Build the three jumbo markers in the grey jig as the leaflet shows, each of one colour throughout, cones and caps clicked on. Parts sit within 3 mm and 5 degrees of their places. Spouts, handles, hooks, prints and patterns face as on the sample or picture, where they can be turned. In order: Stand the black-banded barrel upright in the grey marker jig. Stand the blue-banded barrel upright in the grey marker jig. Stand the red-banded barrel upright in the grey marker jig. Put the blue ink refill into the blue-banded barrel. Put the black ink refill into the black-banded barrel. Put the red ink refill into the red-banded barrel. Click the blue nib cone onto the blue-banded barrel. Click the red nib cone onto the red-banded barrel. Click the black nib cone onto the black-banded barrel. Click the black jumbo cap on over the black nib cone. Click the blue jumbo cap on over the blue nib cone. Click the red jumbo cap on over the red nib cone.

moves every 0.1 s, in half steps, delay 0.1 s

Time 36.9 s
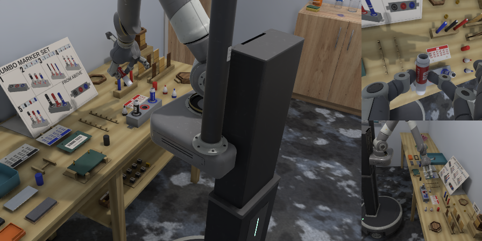C533 R453669598483589542569480569019t500478676i530603672m500520678r470604672e487531510

R502500501499494504500
R503500502499494504500m500494498
R506500502502492504500t500504499i500502498m500496499r500502499
R504498501502492504500i500504497r500504497
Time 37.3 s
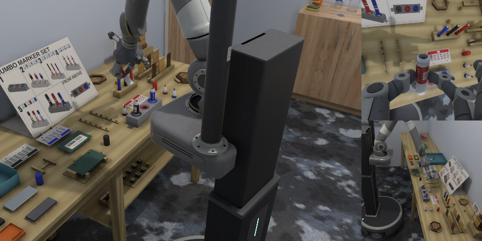C533 R454669598478588542565481573019t500478676i530603672m500520678r470604672e496528517

R503498499501494503500i500505497r500505497
R502500501501494503500i500505497m500495498r500504497
R503498502502492504500
R507498504502492504500
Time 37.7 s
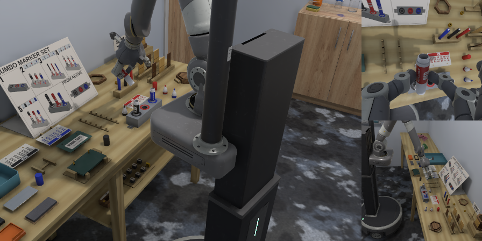C533 R455669598474587542561481577019t500478676i530608669m500521678r470608669e507527525

R505498503502492504500e550500534
R502500501501490506500
R503500502499490504500
R505498503501490506500
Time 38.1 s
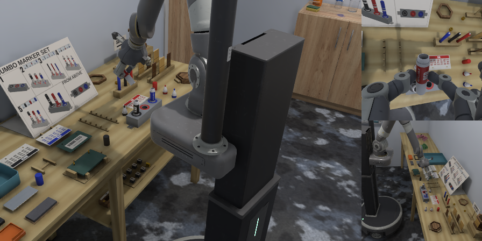C533 R456669599468585542556482581019t500478676i530609668m500521678r470609668e517527532

R503498502501492506500t500504498m500494498
R505498503502492504500
R503500502502490504500m500495499
R505502503501488506500t500503499r500501500
